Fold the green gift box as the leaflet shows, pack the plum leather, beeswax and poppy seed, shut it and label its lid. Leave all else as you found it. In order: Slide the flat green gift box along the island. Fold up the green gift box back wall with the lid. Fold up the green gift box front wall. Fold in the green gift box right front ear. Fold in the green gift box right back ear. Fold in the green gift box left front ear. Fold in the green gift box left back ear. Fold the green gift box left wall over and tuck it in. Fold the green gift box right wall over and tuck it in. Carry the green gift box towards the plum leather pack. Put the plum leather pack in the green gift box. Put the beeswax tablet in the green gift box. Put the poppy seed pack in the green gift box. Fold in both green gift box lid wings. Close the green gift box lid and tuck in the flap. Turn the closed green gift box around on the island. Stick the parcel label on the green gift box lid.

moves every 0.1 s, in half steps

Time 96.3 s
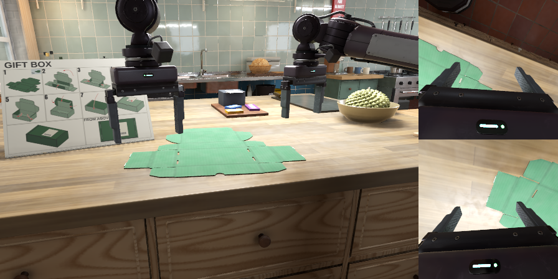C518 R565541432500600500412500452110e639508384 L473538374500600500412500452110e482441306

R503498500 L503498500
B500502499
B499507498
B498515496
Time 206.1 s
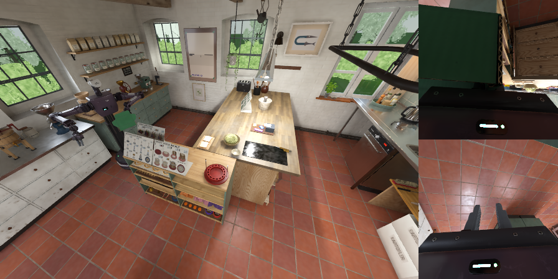C540 R110774561513592463599485496030e035704619 L228770676549571449572500569009e233705777

B502492500
B504485501
B506479502
B508473502
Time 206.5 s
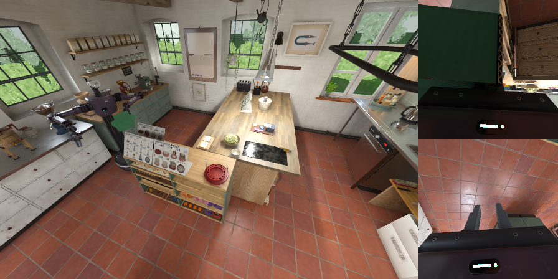C540 R108774555513592463599485497030e033704613 L225771670549571449572500569009e230705771

B509467502
B510462502
B512458503
B513453503
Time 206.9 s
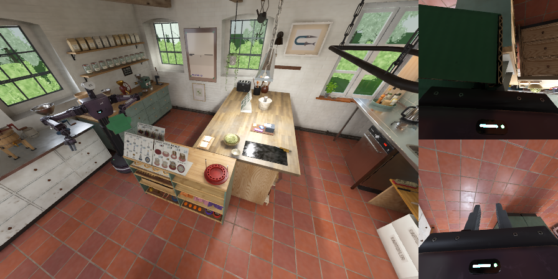C540 R103774541513592463599485497030e027704597 L219770656549571449572500570009e223705756

B514449503
B514446504
B515444504
B516442504
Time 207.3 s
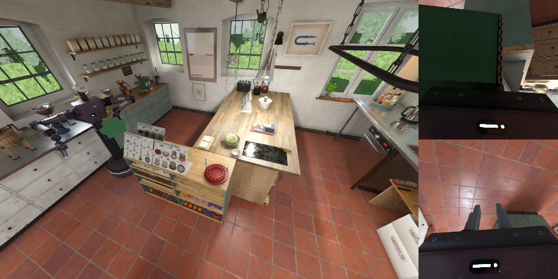C540 R094774515514592463599485498030e019704574 L209771632550571450571500571009e213705735

B517440504
B517439504
B517438504
B517438504
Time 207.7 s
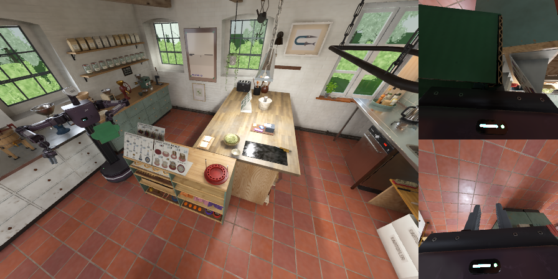C540 R087774492514592464599485500030e010704547 L201771610551571450570500571009e202705711

B516440504
B516442503
B515444503
B515447504
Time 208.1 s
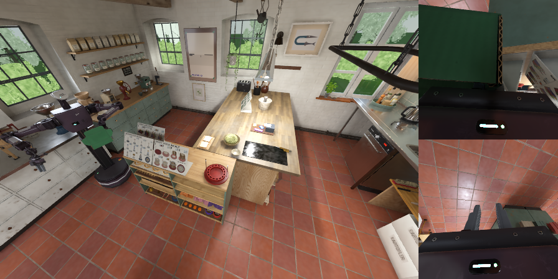C540 R079774467514592464599485501030e001704521 L191770586551571451569500572009e192705687

B514450504
B513454503
B511458502
B510463502
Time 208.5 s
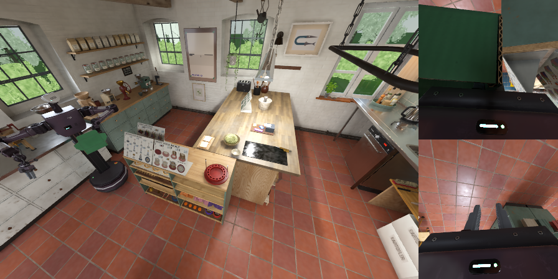C540 R073775447515592464599485502030e000704500 L184771567552571452569500573009e184705668

B508469502
B507474502
B506480501
B504486501
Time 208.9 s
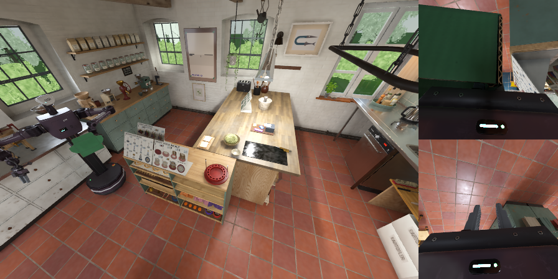C540 R069774435515592464599485502030e000704488 L180770556552571452568500573009e179705658

B502492501
hold
hold
hold
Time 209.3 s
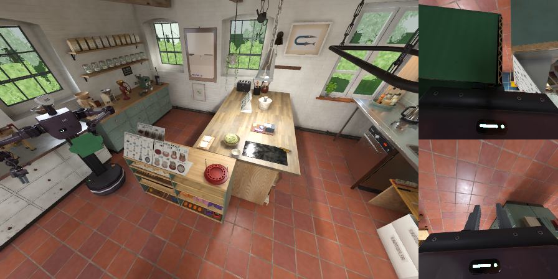C540 R069774434515592464599485502030e000704486 L179770555552571452568500573009e178705656

hold
hold
hold
hold
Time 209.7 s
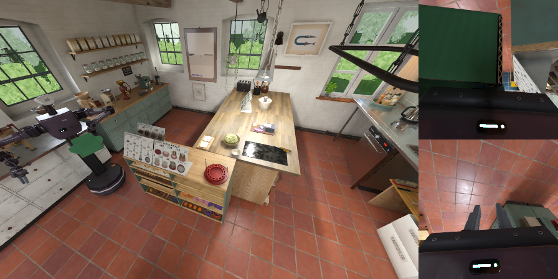C540 R069775434515592464599485502030e000704486 L179771555552571452568500573009e178705655

hold
hold
hold
B502498501
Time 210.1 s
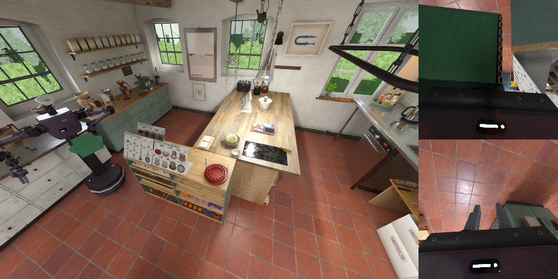C540 R069774434515592464599485502030e000704486 L179770555552571452568500573009e178705655

B504495503
B506492505
B508489507
B510485509
